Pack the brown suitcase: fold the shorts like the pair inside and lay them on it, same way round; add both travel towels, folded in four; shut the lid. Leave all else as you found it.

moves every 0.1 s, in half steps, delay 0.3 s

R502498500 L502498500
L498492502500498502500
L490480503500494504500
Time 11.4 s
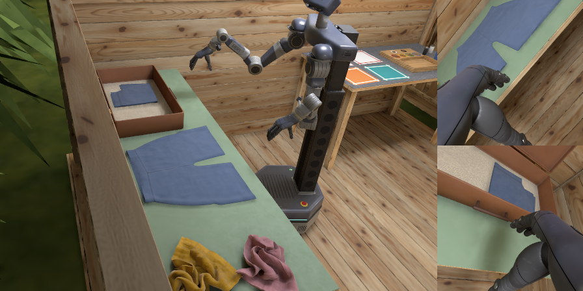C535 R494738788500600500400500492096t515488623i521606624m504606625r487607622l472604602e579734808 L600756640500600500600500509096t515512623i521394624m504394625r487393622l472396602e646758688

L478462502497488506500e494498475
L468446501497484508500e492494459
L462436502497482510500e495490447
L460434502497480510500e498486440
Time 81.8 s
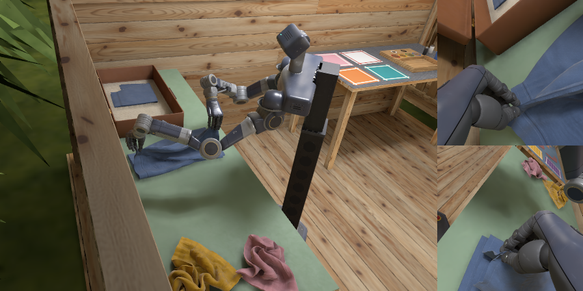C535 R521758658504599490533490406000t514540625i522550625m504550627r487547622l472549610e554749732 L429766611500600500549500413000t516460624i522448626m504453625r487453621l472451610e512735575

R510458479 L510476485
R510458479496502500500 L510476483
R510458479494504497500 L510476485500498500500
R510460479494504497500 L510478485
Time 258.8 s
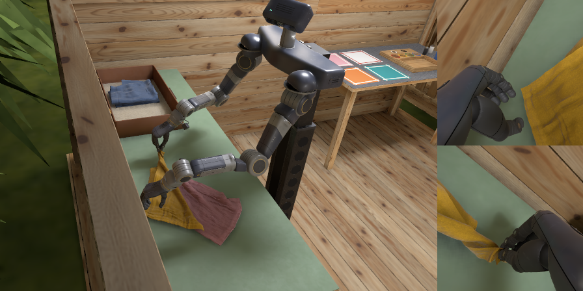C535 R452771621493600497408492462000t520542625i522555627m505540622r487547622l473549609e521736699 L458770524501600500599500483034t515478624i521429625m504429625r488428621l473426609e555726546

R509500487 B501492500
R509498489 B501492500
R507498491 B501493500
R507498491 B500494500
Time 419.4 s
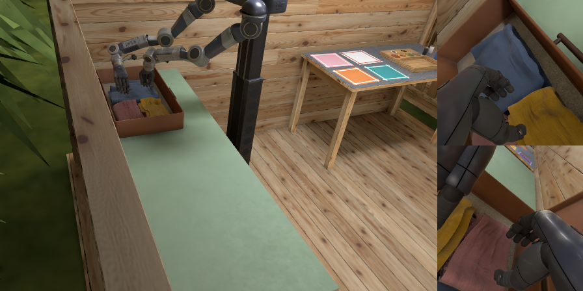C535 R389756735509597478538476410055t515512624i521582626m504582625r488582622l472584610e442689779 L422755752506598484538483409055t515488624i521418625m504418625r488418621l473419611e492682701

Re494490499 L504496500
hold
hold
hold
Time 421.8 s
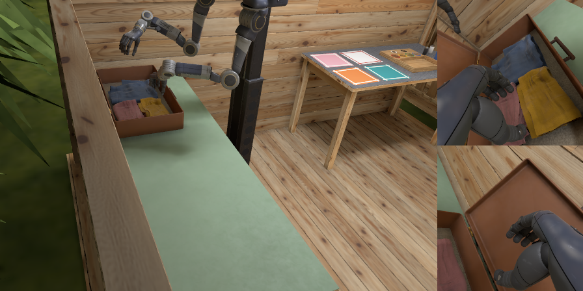C535 R395705750478591465464458416055t515512624i521582626m504582625r488582622l472584610e480704783 L442737707490598515548518414055t515488624i521418625m504418625r488418621l473419611e533699675

R505458511491530505500 L529498451508496505500
R505458511491532505500 L529498453510496505500
R505460509489532505500 L529498453510496505500
R503464506489530505500 L529500455508496503500
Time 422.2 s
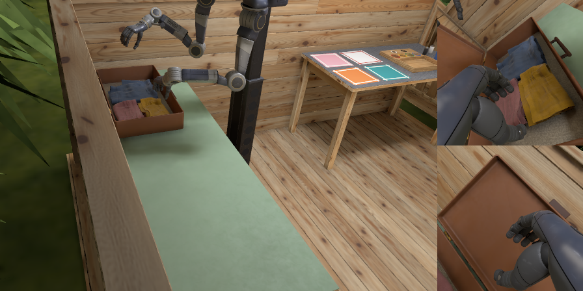C535 R396695753466587464447451431055t515512624i521582626m504582625r488582622l472584610e488705783 L448736696486597521549525416055t515488624i521418625m504418625r488418621l473419611e539701676

R501472506494524503500 L524500464506498503500
R502480504496516504500 L516500477504498502500
R502490502498508502500 L507498489
hold
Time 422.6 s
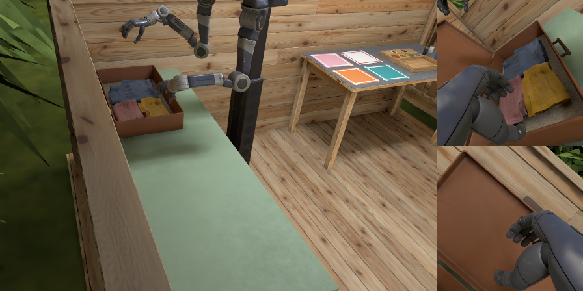C535 R396686755455583467434444450055t515512624i521582626m504582625r488582622l472584610e495705784 L454736686482595527551532420055t515488624i521418625m504418625r488418621l473419611e543702677

hold
hold
hold
hold
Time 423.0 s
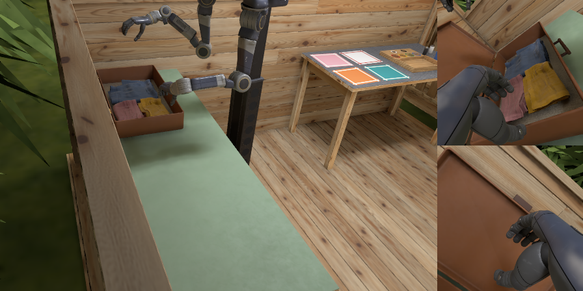C535 R396684755452582469431443456055t515512624i521582626m504582625r488582622l472584610e497705784 L456736682481594529551534421055t515488624i521418625m504418625r488418621l473419611e544702677

R502500502 L502500502
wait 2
R502498502
hold
R500498500 L502498500
R494492497500502500500 L507494495502498502500
R485482492 L513488487506494505500
R471474487500504498500 L524480478509490509500
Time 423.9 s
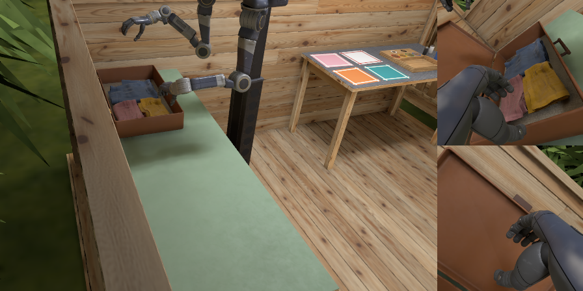C535 R395684755452582469431443456055t515512624i521582626m504582625r488582622l472584610e496705784 L456736683481594529551534421055t515488624i521418625m504418625r488418621l473419611e544702678

R462466482500506496500 L531476471511488511500
R460460480502506496500 L533472469513488511500
R458460480502506496500 L533472469513488511500
R458460482502506498500 L533472469513486511500
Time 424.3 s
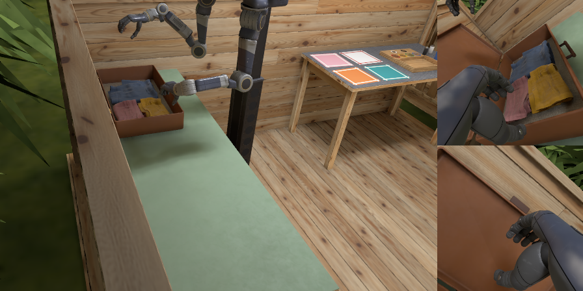C535 R390680753452583471429444457055t515512624i521582626m504582625r488582622l472584610e490705783 L459733679475591532554541426055t515488624i521418625m504418625r488418621l473419611e547703680

R458462482502506498500 L531472469511486513500
R460462482502506498500 L531474469511486513500
R460460482500506496500 L533474469513486511500
R458460482500506496500 L533472469513488511500
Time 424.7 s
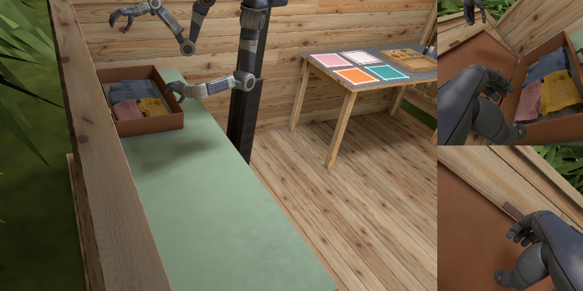C535 R380671749453584474426446460055t515512624i521582626m504582625r488582622l472584610e473702780 L465727672463585537557553436055t515488624i521418625m504418625r488418621l473419611e550704685

R458460480502504498500 L533472469513488511500
R458462480502504498500 L533474469513486511500
R458460482502506498500 L533474469513486511500
R460460482502506498500 L531472471511488513500
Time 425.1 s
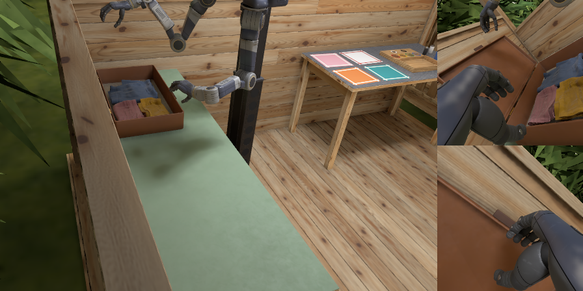C535 R369662744455586478422450462055t515512624i521582626m504582625r488582622l472584610e456693775 L473720664450576541557565449055t515488624i521418625m504418625r488418621l473419611e552705690

R462462482500506498500 L531474473511488511500
R469470487500506498500 L524480478509490509500
R479478492 L518486484507492507500
R490488497 L511492493
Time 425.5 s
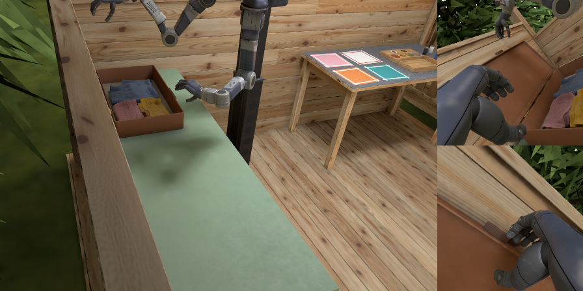C535 R361654740456588480420452465055t515512624i521582626m504582625r488582622l472584610e448686772 L478714658440568541555573460055t515488624i521418625m504418625r488418621l473419611e553705691

R500496500500500500500
hold
hold
R494498497500500498500t500504500i500496500m500496500r500496500l500497500
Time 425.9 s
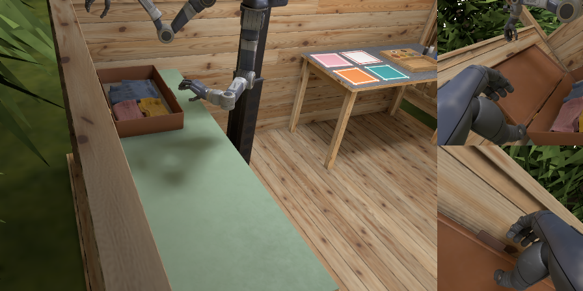C535 R356651738457588482419453466055t515512624i521582626m504582625r488582622l472584610e442681769 L481711655435564541554577466055t515488624i521418625m504418625r488418621l473419611e553705692

R487498493502500496500t500512500i500488500m500488500r500488500l500489500
R477500486503500494500t500512500i500488500m500488500r500488500
R468502481505500490500t500507500i500496500m500493500r500494500
R466502481505500490500t501510498i500494499r500496500l500495500
R468504483503500490500t500501500i500497500m500497500l500497500
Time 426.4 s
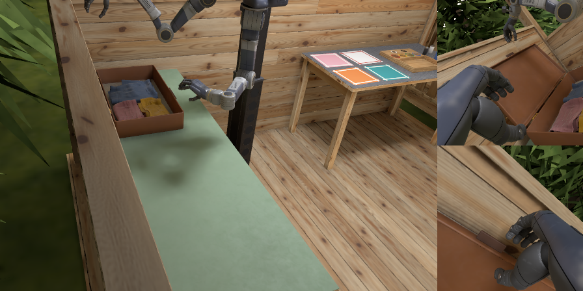C535 R355651737458589482418454466046t515516624i521577626m504577625r487577622l472580610e441679769 L481711655435564541554577466055t515488624i521418625m504418625r488418621l473419611e553705692

R470506483503500490500t500505499i500495499m500498500
R472506483505500490500t501519494i499489497m500493498
R472508483505500492500t500502500i500498500m500499500
R471510485503500494500t501509498i500495499m500497499
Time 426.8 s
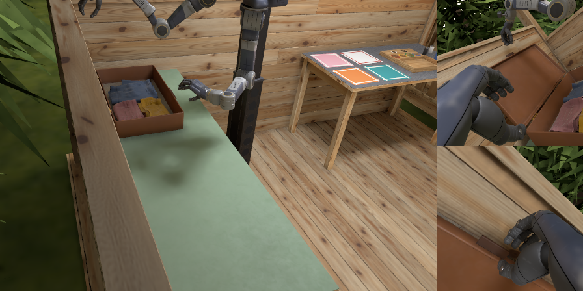C535 R347652733465592485415462464026t516527623i521568625m504569625r488569622l472571610e436672767 L481712655435564541554577466055t515488624i521418625m504418625r488418621l473419611e553705692

R473516487503500494500t499489503i501506502m500502501
R477520488502500496500i500505501m500502501
R483518492502500498500
R490512495500502498500t500496501
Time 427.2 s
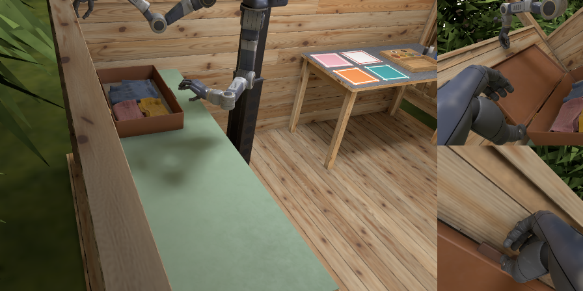C535 R339655729472595488412470463012t516536622i521561624m504565624r488568622l472571610e431664765 L481712655435564541554577466055t515488624i521418625m504418625r488418621l473419611e553705692

R496506500
hold
hold
hold
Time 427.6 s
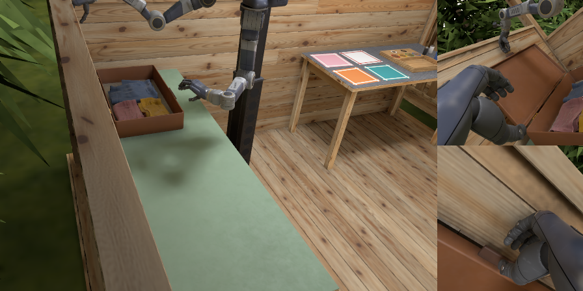C535 R336659727474596490411472463025t515527624i521567625m504567625r488568622l472571610e431662764 L481712655435564541554577466055t515488624i521418625m504418625r488418621l473419611e553705692

R504500500
R504504500
R502508500
R502508500500498500500
R502510500
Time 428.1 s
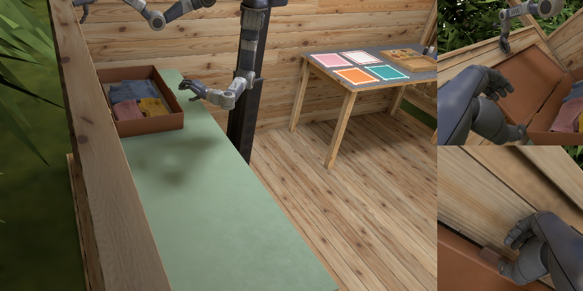C535 R336659727474596489411472463026t515526624i521567625m504567625r488568622l472571610e431662764 L481712655435564541554577466055t515488624i521418625m504418625r488418621l473419611e553705692

R502510502500500498500
R502510502
R502510500
R502510500
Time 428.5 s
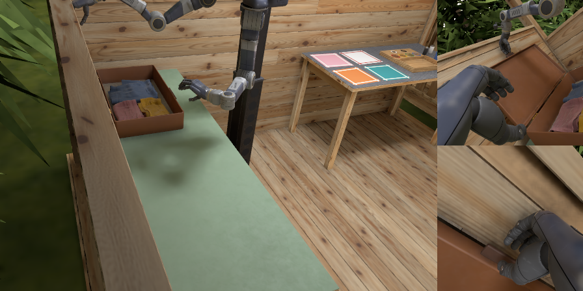C535 R336661727474596489412472463026t515526624i521567625m504567625r488568622l472571610e431663764 L481711655435564541554577466055t515488624i521418625m504418625r488418621l473419611e553705692

R500510500
R500510500502500498500
R502512500m499501500
R500512500m499502500
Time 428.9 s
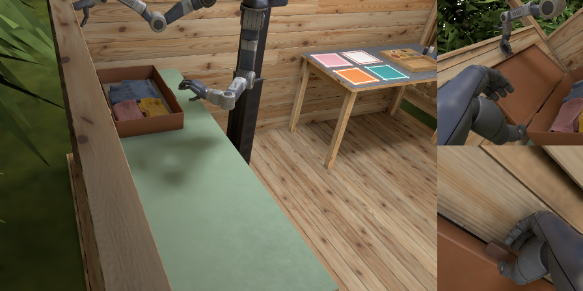C535 R336663727475596489411473463026t515526624i521567625m504567625r488568622l472571610e432664764 L481712655435564541554577466055t515488624i521418625m504418625r488418621l473419611e553705692

R500510500
R502498502
Rm500502500
hold
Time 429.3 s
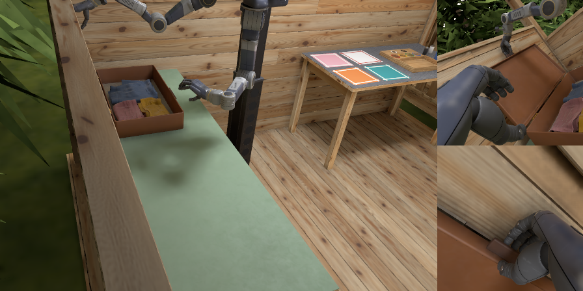C535 R336666727475596490411473463026t515526624i521567625m504566625r488568622l472571610e432666764 L481711655435564541554577466055t515488624i521418625m504418625r488418621l473419611e553705692

hold
Rm501503501
hold
R500498500t500502500i500498500m500499501r500497500l500497500
Rt500505500i500495500m500495500r500494500l500494500
Rm500494500r500494500
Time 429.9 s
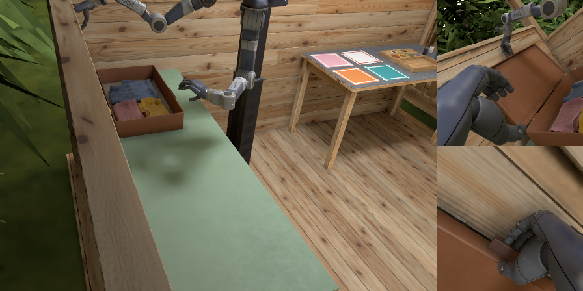C535 R336666727476597490411474463026t515526624i521567625m504567625r488568622l472571610e432665764 L481711655435564541554577466055t515488624i521418625m504418625r488418621l473419611e553705692

Rt500504500i500495500m500494499r500494500l501494500
Rt500504500i500495500m500494500r500494500l501493500
Rt500505500i500495500m500495500r500499499l500494500
Rt500500499m500500499l500494499
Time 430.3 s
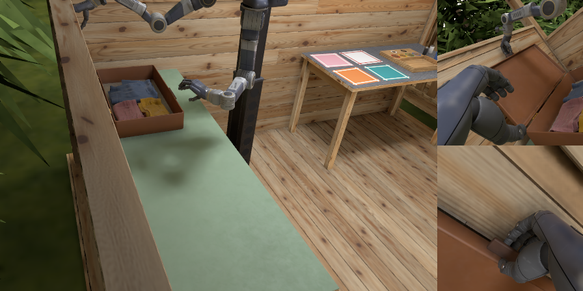C535 R335666727476597490411474463017t515530624i521563625m504562626r488563622l472565610e432665764 L481712655435564541554577466055t515488624i521418625m504418625r488418621l473419611e553705692

Rt500506498i500497499m500499499r500497499
Rt501513496i500494498m500497498r500497499
Rt502518495i500492497m500494498
Rt502518494r501496499
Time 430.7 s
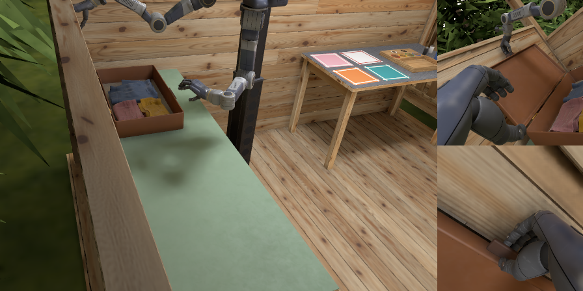C535 R335666727476597490411474462014t515531625i521560626m504560626r487562622l472558609e432665764 L481712655435564541554577466055t515488624i521418625m504418625r488418621l473419611e553705692

Rt502518494i499491497m500494498r501496499l500499500
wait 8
R508496505
R513496507498500502500
R521496510
R527496515t501513496i500492497m501495498l500499500
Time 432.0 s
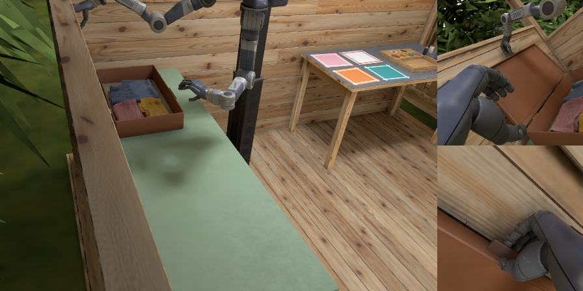C535 R335666727476597491411475462012t515532624i521559626m503560626r488561622l472556609e432665764 L481712655435564541554577466055t515488624i521418625m504418625r488418621l473419611e553705692

R531496515l500498500
R531496515498500500500i500491497
R529498515m500495498
R529498515
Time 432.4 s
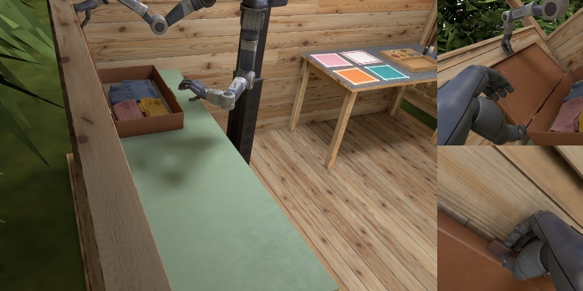C535 R340665729475596490411473462004t516538623i521558625m504558625r488560622l473556609e434669765 L481712655435564541554577466055t515488624i521418625m504418625r488418621l473419611e553705692

R529500513498502500500
R529500513
R529500515t501514495i499491497m500495498l500498500
R529502515
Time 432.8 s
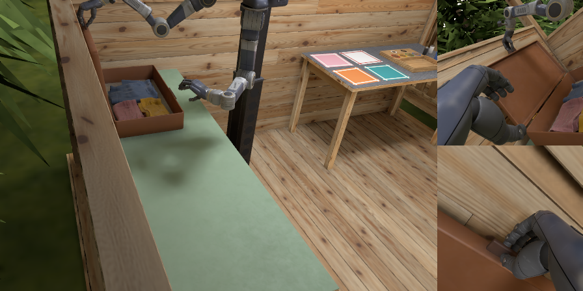C535 R345664731475596490412473462004t516538623i522557625m504558625r488559622l473555609e436672766 L481712655435564541554577466055t515488624i521418625m504418625r488418621l473419611e553705692

R529502515
R527502515
R521504512
R515504510
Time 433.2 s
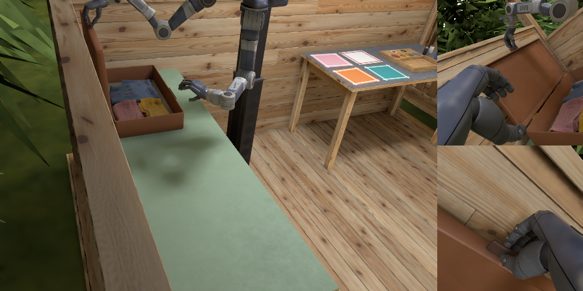C535 R351663733474596490412472463004t516538623i521557625m504557625r488559622l473554609e439676767 L481712655435564541554577466055t515488624i521418625m504418625r488418621l473419611e553705692

hold
R504504504
hold
R500504504496500500500
